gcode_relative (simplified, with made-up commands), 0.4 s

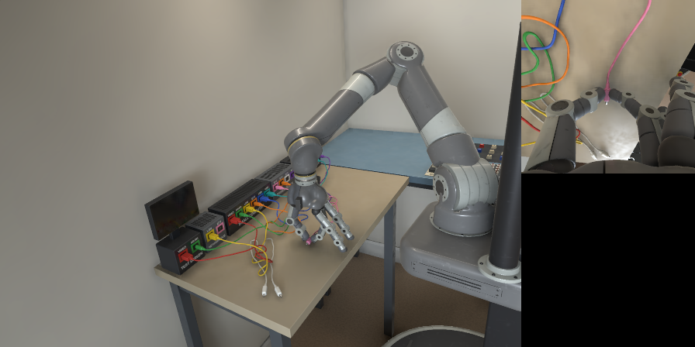R 415 174 30, 0 0 -100, -98 -20 -1, 5, tips 0 -17 175, 30 108 170, 0 11 177, -30 107 170. Base. Camera -143 940 653, 63 -67 -40, -76 -64 -13

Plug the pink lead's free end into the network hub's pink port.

G91 G1 X22.0 Y27.3 Z33.9 A-0.4 B0.1 C-21.2 S0.0
M100 (index) 0.0 -2.8 1.4
M100 (ring) 0.0 -5.1 2.3
